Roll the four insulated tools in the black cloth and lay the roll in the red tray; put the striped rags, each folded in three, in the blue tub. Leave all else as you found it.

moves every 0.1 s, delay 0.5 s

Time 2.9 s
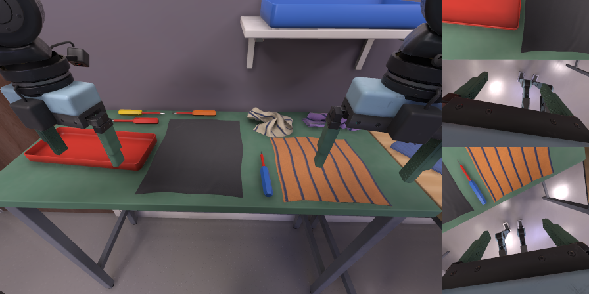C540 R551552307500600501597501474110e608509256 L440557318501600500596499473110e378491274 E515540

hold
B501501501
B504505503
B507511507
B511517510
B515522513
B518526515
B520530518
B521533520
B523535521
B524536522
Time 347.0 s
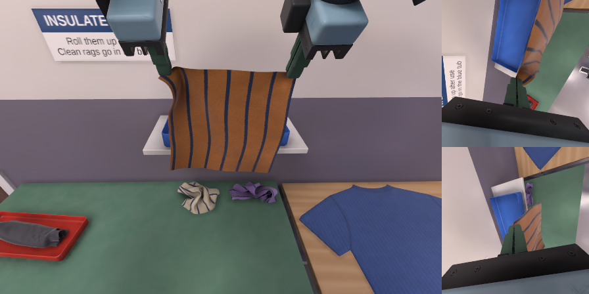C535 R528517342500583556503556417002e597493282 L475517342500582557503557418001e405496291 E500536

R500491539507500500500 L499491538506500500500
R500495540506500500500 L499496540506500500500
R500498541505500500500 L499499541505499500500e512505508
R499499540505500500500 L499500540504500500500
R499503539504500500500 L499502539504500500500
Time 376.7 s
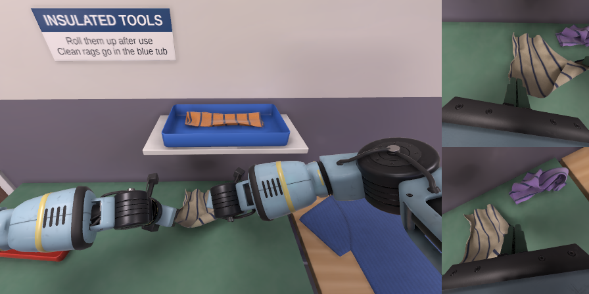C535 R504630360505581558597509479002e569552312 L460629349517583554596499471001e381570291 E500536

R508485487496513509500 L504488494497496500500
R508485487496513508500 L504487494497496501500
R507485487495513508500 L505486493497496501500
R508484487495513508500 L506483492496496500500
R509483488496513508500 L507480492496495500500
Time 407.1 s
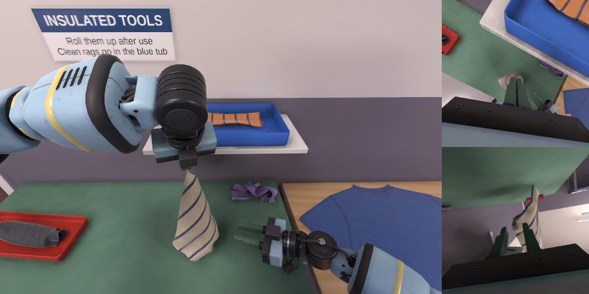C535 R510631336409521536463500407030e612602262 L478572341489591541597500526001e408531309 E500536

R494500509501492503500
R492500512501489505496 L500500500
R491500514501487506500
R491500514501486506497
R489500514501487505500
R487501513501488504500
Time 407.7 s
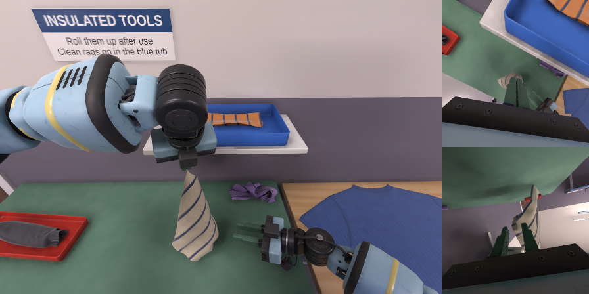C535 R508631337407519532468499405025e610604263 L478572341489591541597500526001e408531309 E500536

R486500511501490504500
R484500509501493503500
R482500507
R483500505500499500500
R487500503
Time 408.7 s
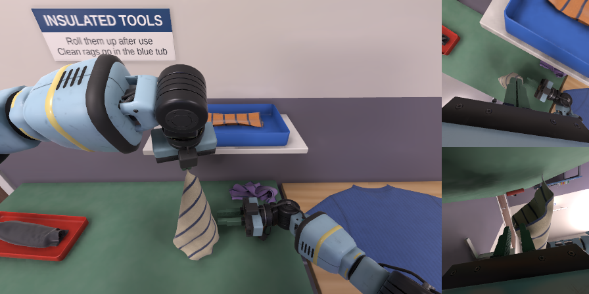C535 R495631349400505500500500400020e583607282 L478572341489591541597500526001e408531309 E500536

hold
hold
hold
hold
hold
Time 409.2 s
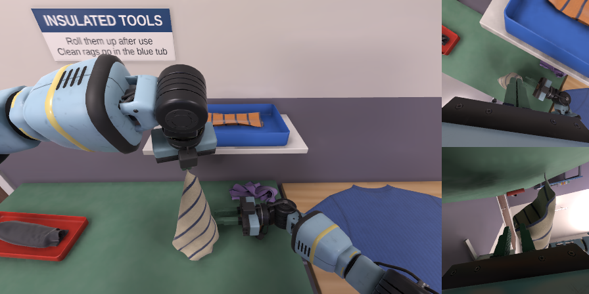C535 R493631349400505500500500400020e581606283 L478572341489591541597500526001e408531309 E500536

hold
R497500501
R494500502
R490500502
R487500502
R485500502
R485499501
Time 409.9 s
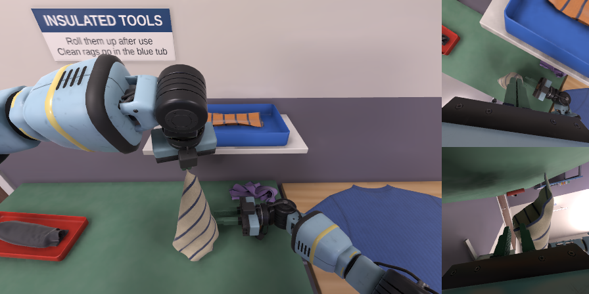C535 R493631349400505500500500400020e581607283 L478572341489591541597500526001e408531309 E500536

R485499500
R485499500
R488500500
R493500500
hold
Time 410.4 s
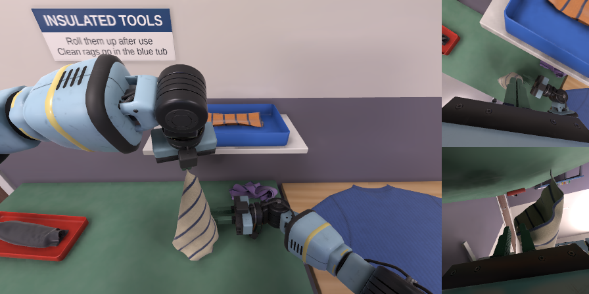C535 R487631350400505500500500400020e576606284 L478572341489591541597500526001e408531309 E500536

R499500500
hold
hold
hold
hold
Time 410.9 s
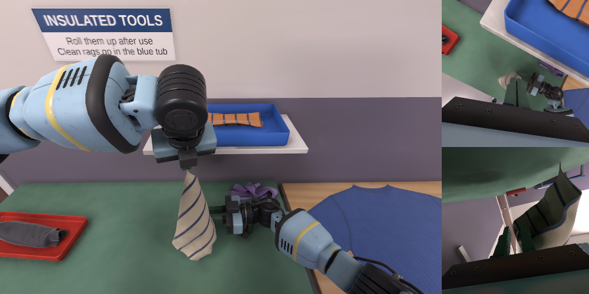C535 R481631350400505500500500400020e572606286 L478572341489591541597500526001e408531309 E500536

hold
hold
R499500499500500500492
R499500499500500500480
R499500499
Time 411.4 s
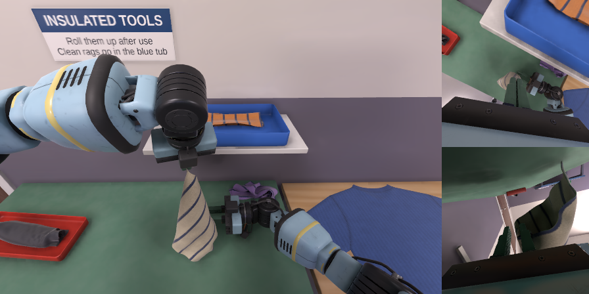C535 R480631350400505500500500400020e572606286 L478572341489591541597500526001e408531309 E500536

hold
hold
hold
hold
hold
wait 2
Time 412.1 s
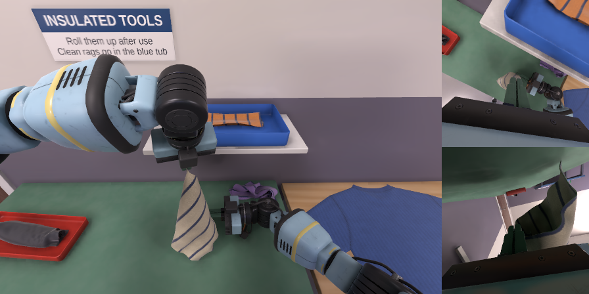C535 R480631350400505500500500400002e572606286 L478572341489591541597500526001e408531309 E500536

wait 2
R504498499501500498500 L500500500500502500500
R509496498502500496500 L500501500500505500500
R515493498502500493500 L499503499500509500500
R520491496503500490500 L499504499499513500500
R523489495504501489500 L499504499499515500500
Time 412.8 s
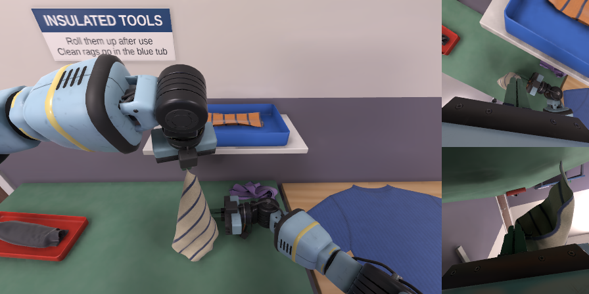C535 R480631350400505500500500400002e572606286 L478572341489591541597500526001e408531309 E500536

R524488495504501489500e538480503 L498504499499516501500
R522488495503500488500e534477504 L498504499499516503500
R520488496503500488500e529477504 L499503500498516504500
R518489496504501489500e526477503 L499503500498516505500
R517489496504501490500 L498503499499516505500
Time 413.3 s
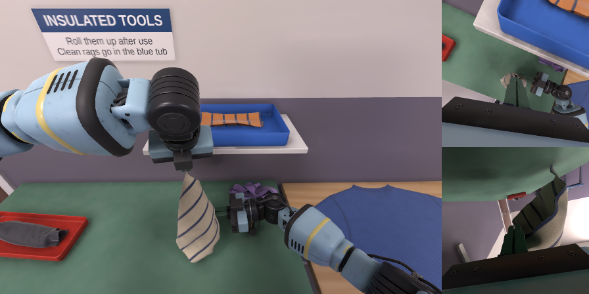C535 R486628349401515501500503400002e582604285 L478573341495591541599500513001e405532308 E500536

R515489496503501490500 L499502498499516505500
R514489496503501489500 L499503498499515506500
R515488496503502488500 L499502499499512506500
R517486495503502486500 L499501499499510505500
R519485494504502484500 L499501499499508503500
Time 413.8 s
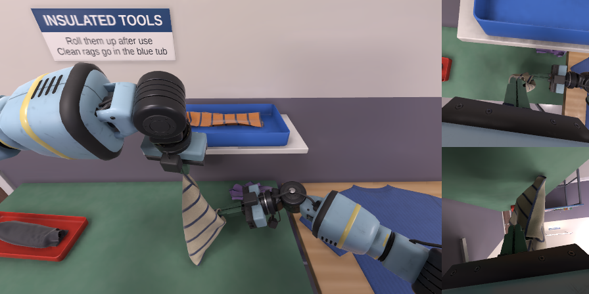C535 R497622346407536504499510401002e599592286 L477575340502592540598506483001e401534306 E500536

R519485494504502484500 L499501500500506503500
R517486495504502486500 L499501499500509504500e500496499
R514488496503502488500 L499501499499513506500
R513488497503502489500 L499502499499515507500
R512489497502502490500 L499503499499515507500
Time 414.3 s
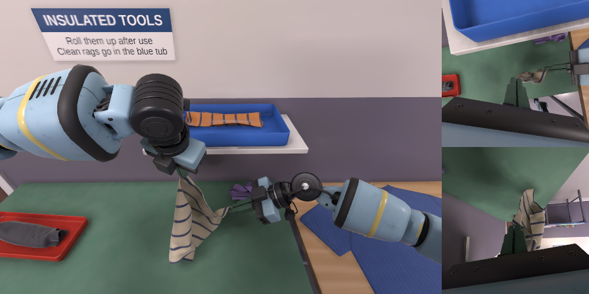C535 R506615343417555510499516401002e609578288 L477576339502592538590515459001e400534306 E500536

R511488498502502490500 L499502498499516506500
R510487497503502489500 L499501498499516506500
R509485497503502489500 L499501499499515507500
R509485498502502489500 L499501499499515507500
R509484498502502488500 L499501499499516506500
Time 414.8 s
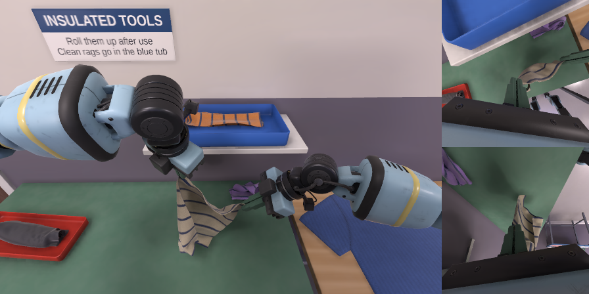C535 R514608341434573517500523403002e615565289 L476577339501593537578522442001e400533306 E500536

R508484498502503488500 L498500499499516506500
R508480498503504487500 L498500499500515506500
R509478498503504485500 L499500498500515505500e499495498
R510476498503504484500 L499500498499515505500
R510475498503504484500 L498499499499514506500
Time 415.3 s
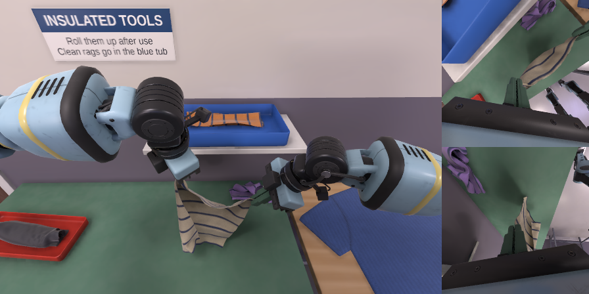C535 R520600339450584523501527404002e615557291 L476578338500593535554530422001e400532306 E500536

R510476498503505484500e485472510 L499500499499514506500
R509477499503504485500e484473508 L499500499500513505500
R507482499502503488500e487480506 L499500499500510503500
R505488499502502492500 L499499499500507502500
R503496499
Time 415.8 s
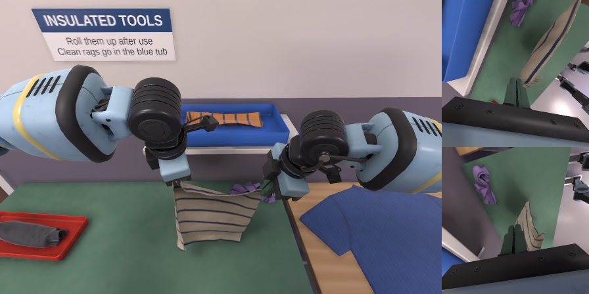C535 R524589338475592529502531405002e611545295 L475578338500594535526534409001e399531305 E500536

R502498500500501499500
hold
R500500500
hold
hold
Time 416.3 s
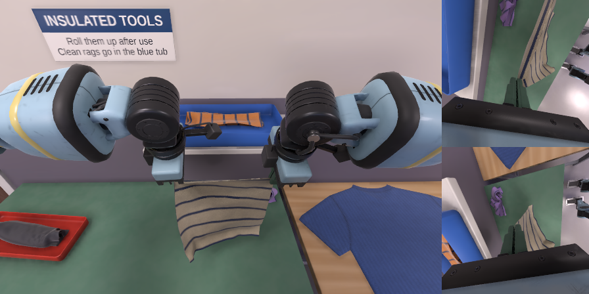C535 R529579337499594534503534406002e604534299 L474578337500594534504534406001e398531305 E500536

hold
hold
hold
hold
hold
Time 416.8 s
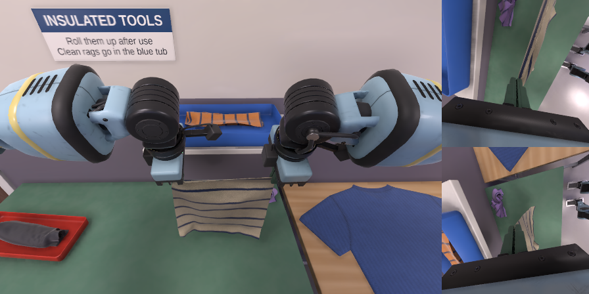C535 R529578337500594534503534406002e603533299 L474578337500594535503534406001e398530305 E500536

hold
hold
hold
hold
hold
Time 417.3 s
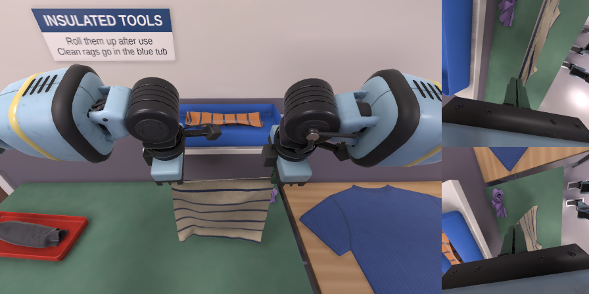C535 R529578337500594534503534406002e603533299 L474578337500594535503534406001e398531305 E500536

hold
hold
hold
hold
hold
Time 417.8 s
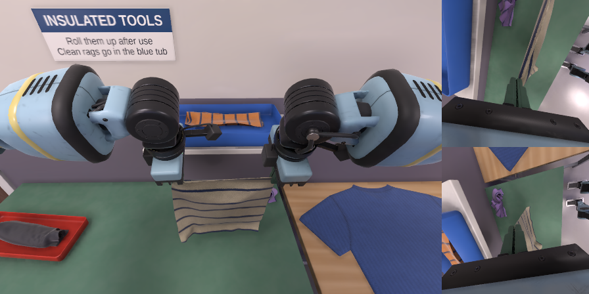C535 R529578337500594534503534406002e603533299 L474578337500594535503534406001e398531305 E500536

hold
hold
hold
hold
hold
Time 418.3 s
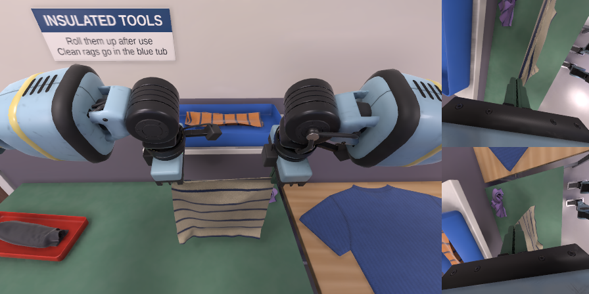C535 R529578337500594534503534406002e603533299 L474578337500594535503534406001e398531305 E500536

hold
hold
hold
hold
hold
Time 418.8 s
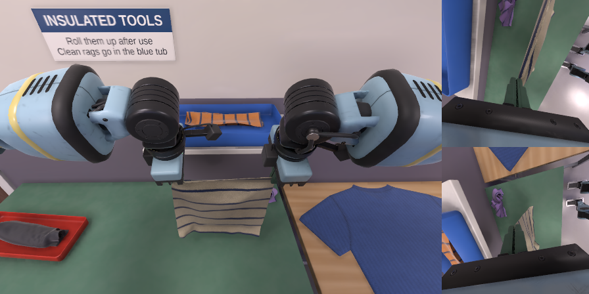C535 R529578337500594534503534406002e603533299 L474578337500594535503534406001e398531305 E500536

hold
hold
hold
hold
hold
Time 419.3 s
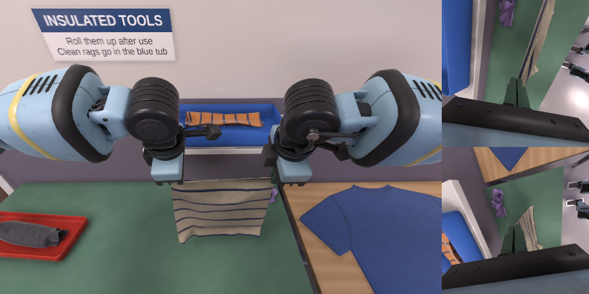C535 R529578337500594534503534406002e603533299 L474578337500594535503534406001e398531305 E500536

hold
hold
hold
hold
hold
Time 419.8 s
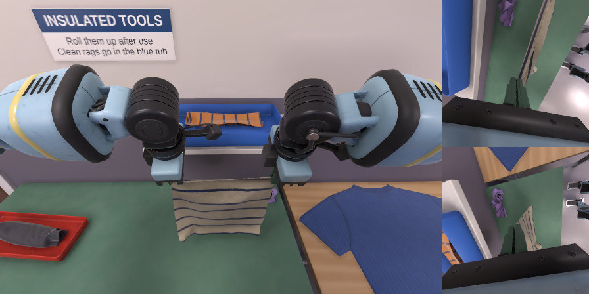C535 R529578337500594534503534406002e603533299 L474578337500594535503534406001e398531305 E500536

hold
hold
hold
R500498500 L500497500
R500494500501500499500 L500494500
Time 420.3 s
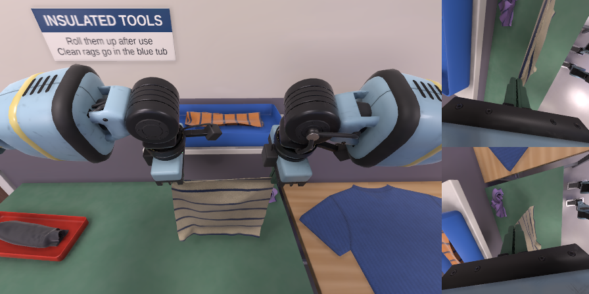C535 R529578337500594534503534406002e603533299 L474578337500594535503534406001e398531305 E500536

R500488500 L500489500501500501500
R500484500501500500500 L500484500
R501479500502500500500 L500478500501500500500
R501475500502500500500 L500475500502500500500
R500471500502500500500 L499471500503500500500
R500470500503500500500 L499470500502500500500
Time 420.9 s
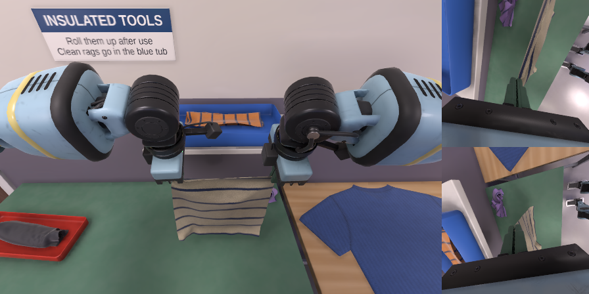C535 R529577337500594534503534406002e603533299 L474577337500594535503534406001e398530305 E500536

R500469501503500500500 L499469500502500500500e502482495
R500470500502500499500 L500469499502500500500
R500469500503500500500 L500469500503500500500
R501469501503500500500 L500469501503500501500
R501469502503500500500 L500469501503500501500
